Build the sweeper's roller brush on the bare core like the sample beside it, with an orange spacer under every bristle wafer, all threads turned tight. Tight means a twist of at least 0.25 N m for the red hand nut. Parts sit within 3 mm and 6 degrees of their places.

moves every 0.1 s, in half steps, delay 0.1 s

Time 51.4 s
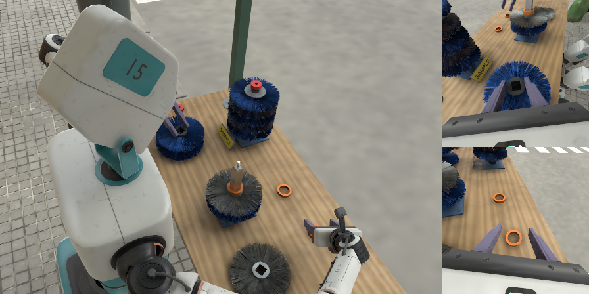C548 R598753406499571570600500501075e553681304 L482742497554571455436500423050e386659497

L538400439499514499500
L543404435499514499500
L544404433499514499500
L546406432499516499500
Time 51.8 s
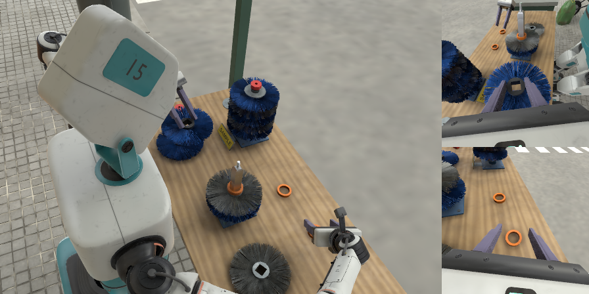C548 R598753406499571570600500501075e553681304 L490720485549571450429500430050e386657497

L547410428497516500500
L549418429497514500500e596632546
L551424429497514497500e626622535
L557434418499516499500e648582522
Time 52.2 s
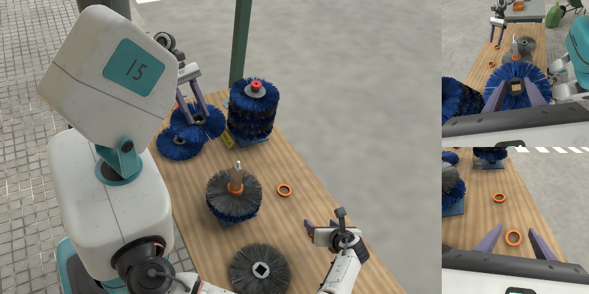C548 R598753406499571570600500501075e553681304 L499701470543571445421499439050e400677505

L562448408499516499500
L565462400499516499500
L565478397499516499500
L566494399499514499500
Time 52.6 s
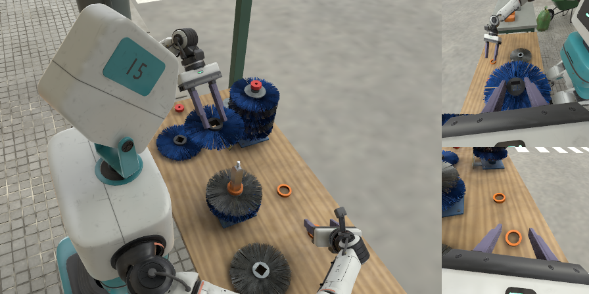C548 R598753406499571570600500501075e553681304 L513689450536571440414500449050e433689507

L566506401499514499500
L555514418499512499500
L538520439499508499500
L521530467
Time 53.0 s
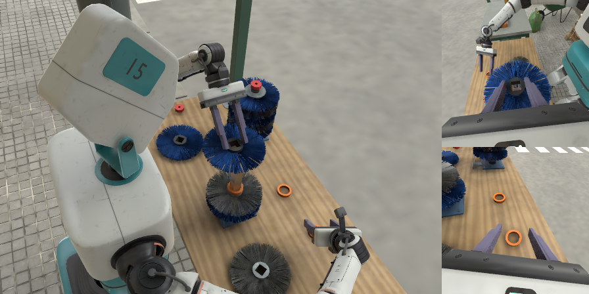C548 R598753406499571570600500501075e553681304 L527690429529572436409499458050e456690500

L507540487
L501542499
L499540501
L499528501
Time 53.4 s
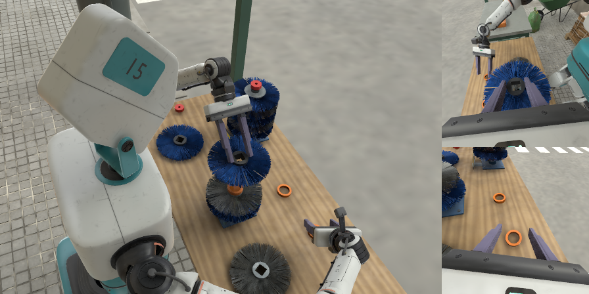C548 R598753406499571570600500501075e553681304 L529698425528571436409500460050e458694499

hold
hold
hold
L500508500
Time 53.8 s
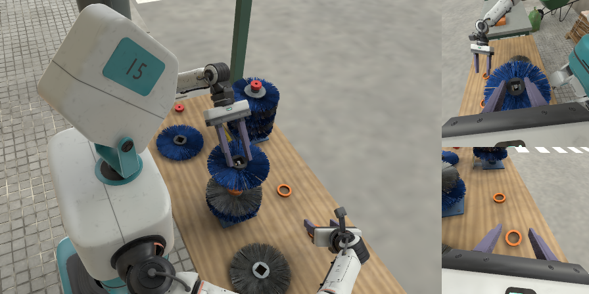C548 R598753406499571570600500501075e553681304 L529702425528571436409500460050e456696499

L500518500
L500526500
L501532501
L501550501
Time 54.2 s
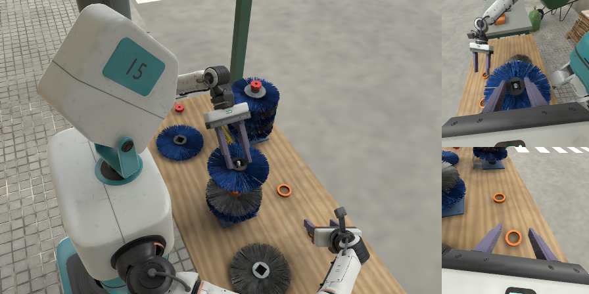C548 R598753406499571570600500501075e552681304 L529705425528571435409500460050e455698499

L499566501
L499576501
L500574500
L500556500
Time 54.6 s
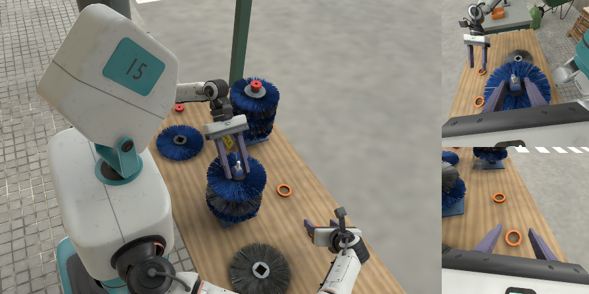C548 R598753406499571570600500501075e552681304 L529719425528571435408500460050e449704498

L500536500500500500521
L500518500
hold
hold
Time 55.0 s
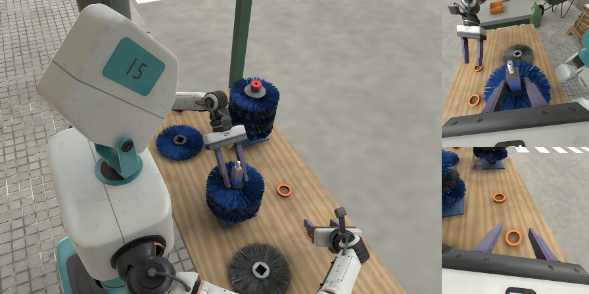C548 R598753406499571570600500501075e552681304 L529728425528571435408500460050e447707498

hold
hold
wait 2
R500520500 L493490515
R499540499 L485478534
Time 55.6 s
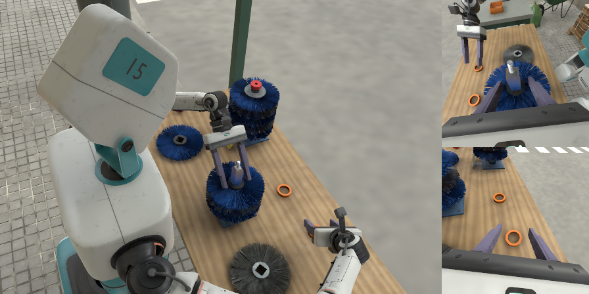C548 R598753406499571570600500501075e553681304 L529728425528571435408500460071e447707498

R499546499 L473470556500498500500
R499538499501500499460 L463472574500494500500
R499524499501500499460 L451488585500492500500
R500508500500500500460 L442504593500492500500
